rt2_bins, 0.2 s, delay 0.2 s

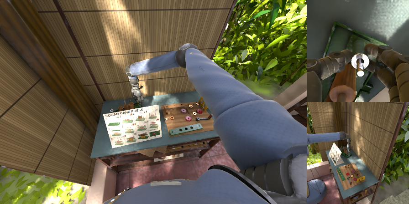R 890 -32 111, 1 -3 -100, -81 -59 1, 18, tips 0 -20 176, 15 20 178, -15 20 178. Base. Head -13 46. Camera 138 -22 866, 68 -15 -72, -22 -98 0

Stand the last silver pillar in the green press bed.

0 128 128 128 128 128 128 210 128 126 128 128 131 128 128 131 128 128 128 128 128 128
